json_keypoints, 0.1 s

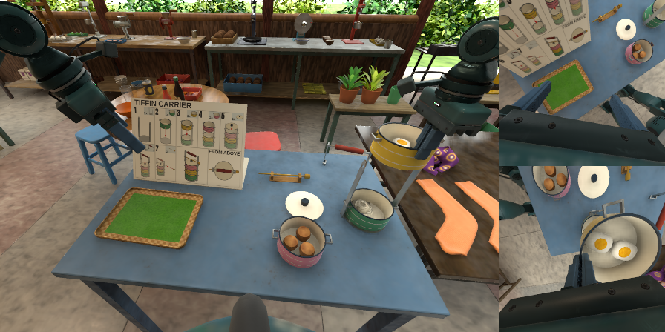R 482 -364 1119, -1 0 -100, 100 -5 -1, 4. L 502 255 1152, 23 -31 -92, -77 -64 2, 109. Base. Head 0 40. Camera 115 0 1389, 77 0 -64, 0 -100 0
{"right": {"points": [483.6, -364.8, 1238.9, 470.6, -363.8, 1119.1, 494.1, -365.0, 1118.8]}, "left": {"points": [473.6, 291.7, 1262.5, 451.7, 213.9, 1152.7, 551.6, 296.3, 1150.7]}, "base": [0.0, 0.0, 0.000], "head": [0.001, 0.698]}

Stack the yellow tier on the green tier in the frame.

{"right": {"points": [482.8, -364.2, 1225.9, 472.3, -363.8, 1106.0, 492.2, -364.9, 1105.9]}, "left": {"points": [473.3, 292.0, 1262.4, 451.5, 214.1, 1152.6, 551.4, 296.5, 1150.7]}, "base": [0.0, 0.1, 0.000], "head": [0.003, 0.698]}
